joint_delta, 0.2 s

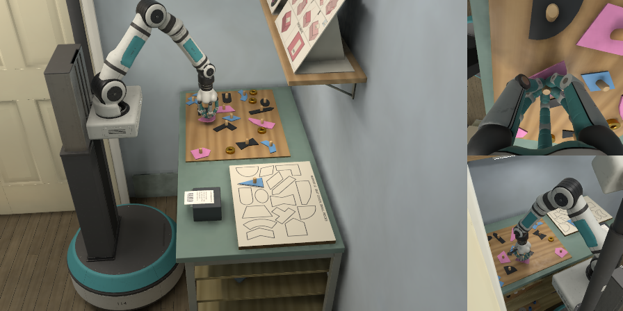R joints -31 34 114 0 32 68, 470 244 54, 0 0 -100, 79 -61 0, 10, tips 0 -12 145, 14 -4 146, 9 12 146, -7 10 146, -10 -3 146. Torso joints 673. Base. Camera 446 -1825 1353, 6 80 -60, 100 -8 -1

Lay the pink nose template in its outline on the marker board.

R522465509500527503490t500515491i477507485m486480484r513483485l523508484 B500500500
